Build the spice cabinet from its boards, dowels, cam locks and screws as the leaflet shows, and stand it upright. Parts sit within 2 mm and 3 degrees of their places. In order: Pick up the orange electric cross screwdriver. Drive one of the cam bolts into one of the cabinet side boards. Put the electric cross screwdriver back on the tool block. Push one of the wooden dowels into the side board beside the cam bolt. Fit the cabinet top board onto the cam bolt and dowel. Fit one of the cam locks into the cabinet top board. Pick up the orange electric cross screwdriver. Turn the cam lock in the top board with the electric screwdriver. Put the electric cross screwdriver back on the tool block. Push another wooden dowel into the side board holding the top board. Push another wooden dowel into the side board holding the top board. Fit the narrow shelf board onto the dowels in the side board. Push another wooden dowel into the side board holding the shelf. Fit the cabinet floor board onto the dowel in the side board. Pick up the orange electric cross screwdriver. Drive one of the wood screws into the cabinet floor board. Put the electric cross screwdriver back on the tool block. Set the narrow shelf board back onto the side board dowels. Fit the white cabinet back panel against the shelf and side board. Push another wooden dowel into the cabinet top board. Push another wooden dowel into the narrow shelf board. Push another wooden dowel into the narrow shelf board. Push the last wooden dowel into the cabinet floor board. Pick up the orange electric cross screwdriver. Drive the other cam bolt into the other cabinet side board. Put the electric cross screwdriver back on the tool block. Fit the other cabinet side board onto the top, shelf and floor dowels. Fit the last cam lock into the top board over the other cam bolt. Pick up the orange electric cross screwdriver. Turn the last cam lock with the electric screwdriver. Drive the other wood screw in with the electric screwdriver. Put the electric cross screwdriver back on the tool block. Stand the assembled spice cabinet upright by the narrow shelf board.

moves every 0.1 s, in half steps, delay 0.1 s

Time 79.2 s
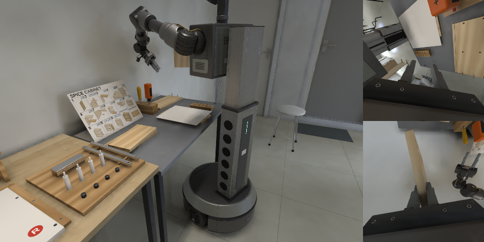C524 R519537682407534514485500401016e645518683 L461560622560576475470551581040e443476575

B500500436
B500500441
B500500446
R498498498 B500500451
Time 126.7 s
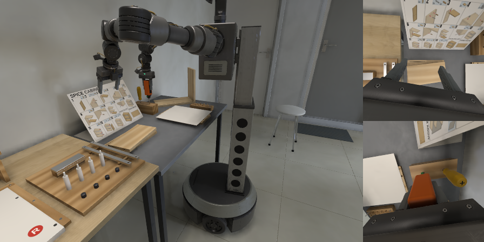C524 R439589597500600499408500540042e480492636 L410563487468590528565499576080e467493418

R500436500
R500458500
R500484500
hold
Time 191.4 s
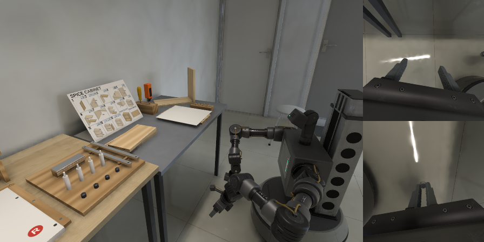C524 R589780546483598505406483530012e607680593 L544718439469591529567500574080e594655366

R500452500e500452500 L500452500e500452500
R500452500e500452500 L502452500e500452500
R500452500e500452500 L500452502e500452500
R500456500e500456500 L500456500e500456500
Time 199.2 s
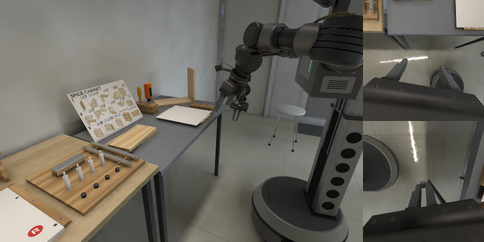C524 R589632545483598505406482530012e607531593 L544570439469591529567500574080e594506366

R502462502e500462500 L502464500e500460500
R500466500e500466500 L500466500e500462500
R500474500e500472498 L500474500e498468500
R500482500 L500480500e498476502
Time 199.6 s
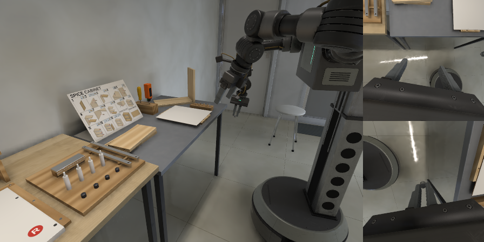C524 R589624546483598505406482530012e607523593 L544562439469591529567500574080e594498366

R500488500 L500488500e500486500
hold
hold
hold
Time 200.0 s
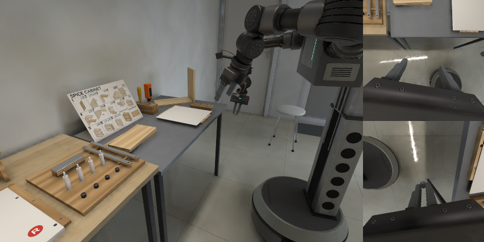C524 R589622546483598505406482530012e607520593 L544560439469591529567500574080e594494366

R487460515489512511500
R472424530480522522500
R465404539474528528500
R465404539472528528500
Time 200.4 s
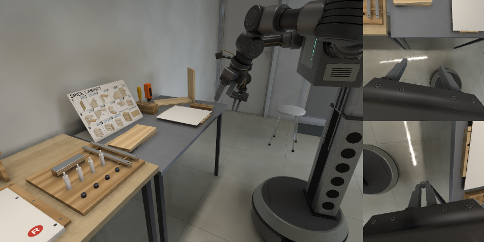C524 R586615548476597500410478538012e610516601 L544560439469591529567500574080e594494366

R463402537470526526500
R463402535468526525500
R465404535466524523500e575472589
R465402537466524523500e578474580
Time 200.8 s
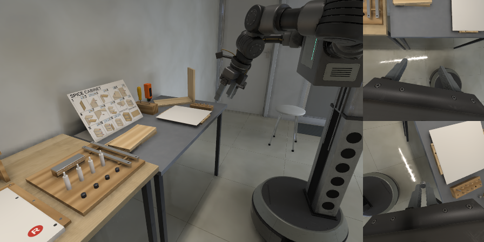C524 R579595556457590487425473560012e622508620 L544560439469591529567500574080e594494366

R467402539463522521500e580482574
R467402539463522519500
R465402537461520519500
R465402537461520519500 L500500500
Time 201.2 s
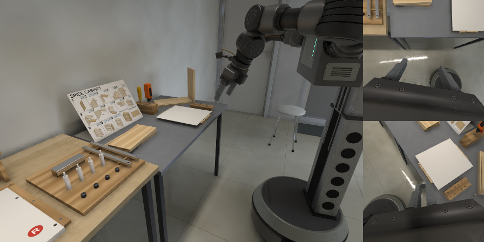C524 R572577563444579476438479575012e639503635 L544560439469591529567500574080e594494366

R465402537459518517500
R469408534461514517500
R482440523475508512500
R493476509490504505500
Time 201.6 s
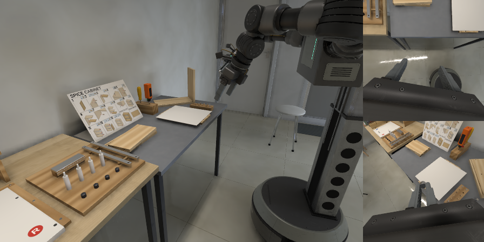C524 R565554571429560463452497588012e654504645 L544560439469591529567500574080e594494366

hold
hold
hold
hold
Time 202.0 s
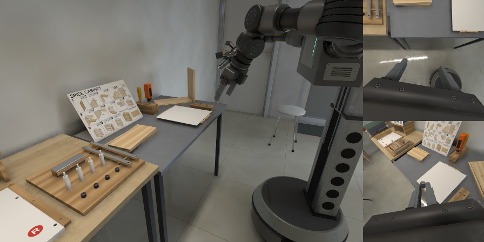C524 R563551572427557462454500589012e656505646 L544560439469591529567500574080e594494366

R502502502
R502502500
hold
hold
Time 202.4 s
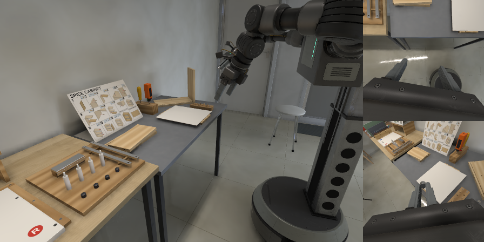C524 R564552572427557462453500589012e656505646 L544560439469591529567500574080e594494366

hold
hold
B503500502
B511500505
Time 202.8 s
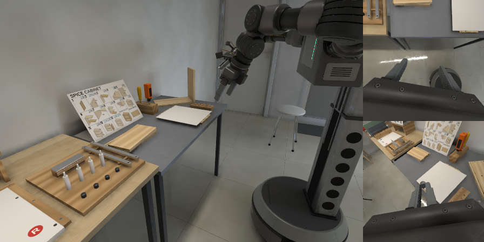C524 R564552572427557462453500589012e656505646 L544560439469591529567500574080e594494366

B522500511
B534501517
B545501523
B554501525
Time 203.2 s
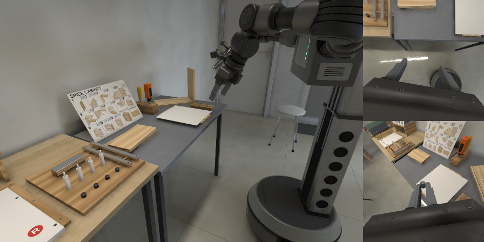C524 R551551570429557459450500587012e643505647 L537559437467591527564500576080e589494365

B560502528
L500500500 B565502532
R498500498 B567502532
B568502530
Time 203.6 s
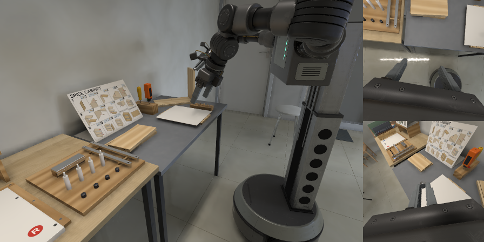C524 R520551565433557453443500582012e607505649 L517559430465591525558500582080e577494364

L498502498 B565502530
B561502528
B554501526
B544501521
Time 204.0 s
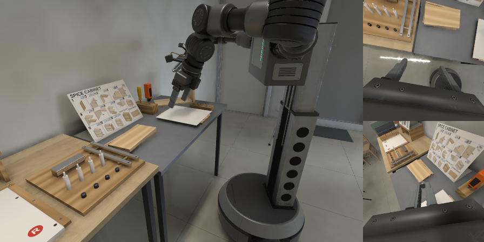C524 R487552556437557448436500577012e566505647 L496560421464591521550500586080e562494361

B535501516
R510496501 L506496502 B525501512
R506498502 B512500504
B505500497
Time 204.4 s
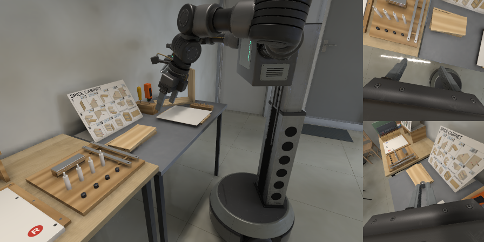C524 R472552550440558445432500574012e543505645 L486560416463591520546500589080e554494358

B505500489
R504496502 L504496502 B510500480
L496500502 B515500469
R492504505 L490504505 B521500459
